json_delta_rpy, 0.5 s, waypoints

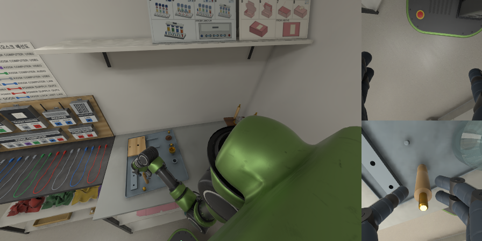R 490 -157 873, 0 0 -100, -81 -59 0, 36, tips 0 -27 146, 12 26 147, -12 26 147. L 74 221 742, 13 0 -99, -99 0 -13, 126, tips 0 75 145, 12 -74 147, -12 -74 147. Base. Head -47 41. Camera 88 -62 1616, 52 -55 -65, -73 -68 0

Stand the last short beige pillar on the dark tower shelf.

{"right": {"position": {"x": 0.2, "y": 0.0, "z": -19.1}, "rotation": {"roll": -0.1, "pitch": -0.2, "yaw": -0.1}, "thumb": {"thumb_x": 0.0, "thumb_y": 2.5, "thumb_z": 0.0}, "index": {"index_x": 0.0, "index_y": -1.9, "index_z": 0.0}, "middle": {"middle_x": 0.0, "middle_y": -2.1, "middle_z": 0.0}}, "left": {"position": {"x": 0.2, "y": 0.1, "z": -0.1}, "rotation": {"roll": 0.1, "pitch": -0.1, "yaw": 0.0}}, "base": {"forward": 0.0, "left": 0.5, "turn_left": 0.1}, "head": {"pan": 0.5, "tilt": 0.0}}
